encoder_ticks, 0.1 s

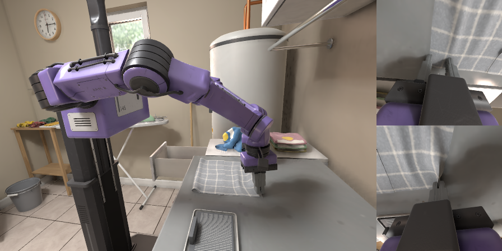R joints 100 12 46 66 -45 -63 -41, 608 -117 875, 7 1 -100, 98 17 7, 3. L joints 95 2 42 50 -32 -70 -41, 620 90 864, 0 0 -100, -100 9 0, 34. Torso joints 806. Base. Camera 508 -629 1222, -22 94 -25, 98 21 -6
3183,2190,2568,2795,1532,1326,1586,3,3131,2076,2527,2619,1683,1254,1577,34,806,0,0,2048

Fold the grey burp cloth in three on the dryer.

3180,2188,2570,2790,1535,1323,1584,4,3125,2074,2527,2613,1682,1255,1575,29,805,0,0,2048
